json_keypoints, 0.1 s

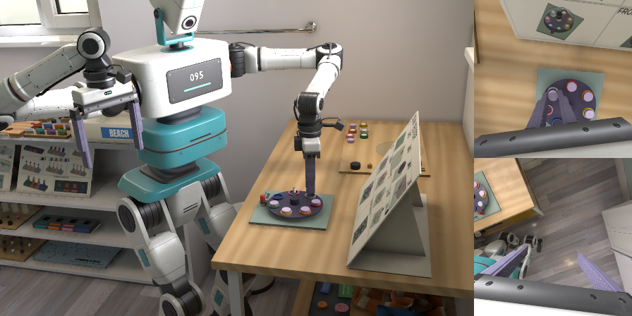R 262 -359 304, 0 0 -100, 0 -100 0, 128. L 426 167 58, 0 0 -100, 69 -72 0, 24. Base. Camera 1287 -889 748, -68 61 -40, 69 72 -7
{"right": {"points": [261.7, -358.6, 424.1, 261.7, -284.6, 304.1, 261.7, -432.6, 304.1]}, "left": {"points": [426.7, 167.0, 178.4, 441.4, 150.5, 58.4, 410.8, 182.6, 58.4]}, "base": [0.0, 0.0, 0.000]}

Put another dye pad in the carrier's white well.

{"left": {"points": [426.6, 167.0, 176.4, 438.4, 153.6, 56.4, 413.8, 179.5, 56.4]}}
